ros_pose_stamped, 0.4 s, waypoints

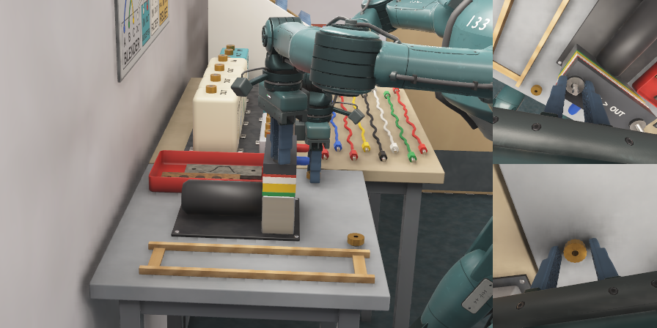R 355 -258 14, 0 0 -100, -8 100 0, 41. L 427 21 153, 0 0 -100, 38 -92 0, 23. Base. Camera 432 1359 626, 4 -94 -35, -100 -5 1
right_pose: {position: {x: 0.3550, y: -0.2577, z: 0.0140}, orientation: {x: -0.039, y: 0.999, z: 0.001, w: 0.000}}
right_gripper: {position: 0.0405}
left_pose: {position: {x: 0.4275, y: 0.0211, z: 0.1531}, orientation: {x: 0.981, y: 0.196, z: 0.000, w: 0.000}}
left_gripper: {position: 0.0232}
base: {forward: 0.0000, left: 0.0000, turn_left: 0.000}

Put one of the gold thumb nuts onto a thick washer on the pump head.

right_pose: {position: {x: 0.3549, y: -0.2582, z: 0.0141}, orientation: {x: -0.039, y: 0.999, z: 0.001, w: 0.000}}
right_gripper: {position: 0.0005}
left_pose: {position: {x: 0.4276, y: 0.0212, z: 0.1521}, orientation: {x: 0.981, y: 0.196, z: 0.000, w: 0.000}}
left_gripper: {position: 0.0005}
base: {forward: 0.0001, left: 0.0000, turn_left: 0.000}
